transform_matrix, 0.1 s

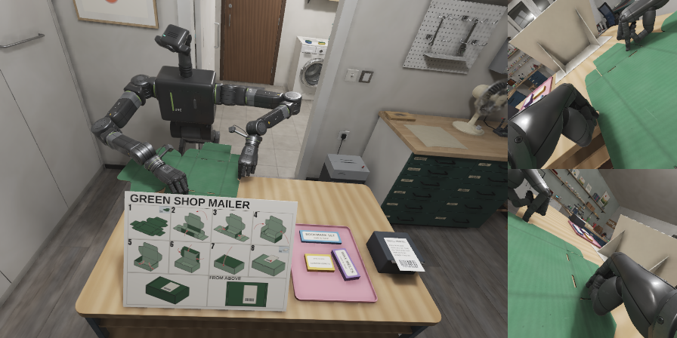R 648 100 873, 26 43 -86, 46 73 50, 0, tips 21 44 80, 18 46 124, 6 44 74, -10 40 66, -22 39 59. L 516 306 871, 19 -11 -98, -96 16 -21, 0, tips 21 -44 81, 17 -47 124, 6 -44 74, -10 -40 67, -22 -38 59. Base. Camera 1358 278 1564, -79 8 -61, 2 99 10
right matrix: -0.850 0.455 0.264 0.648 0.526 0.734 0.429 0.100 0.002 0.504 -0.864 0.873; gripper: 0.000; thumb: 0.021 0.044 0.080; index: 0.018 0.046 0.124; middle: 0.006 0.044 0.074; ring: -0.010 0.040 0.066; little: -0.022 0.039 0.059
left matrix: -0.183 -0.965 0.189 0.516 -0.980 0.164 -0.114 0.306 0.079 -0.206 -0.975 0.871; gripper: 0.000; thumb: 0.021 -0.044 0.081; index: 0.017 -0.047 0.124; middle: 0.006 -0.044 0.074; ring: -0.010 -0.040 0.067; little: -0.022 -0.038 0.059
base: 0.000 0.000 0.000

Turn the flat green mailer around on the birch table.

right matrix: -0.849 0.458 0.262 0.649 0.528 0.736 0.424 0.099 0.001 0.498 -0.867 0.869; index: 0.017 0.047 0.124; middle: 0.006 0.043 0.074
left matrix: -0.188 -0.973 0.135 0.486 -0.979 0.174 -0.108 0.280 0.082 -0.152 -0.985 0.867; index: 0.017 -0.048 0.124
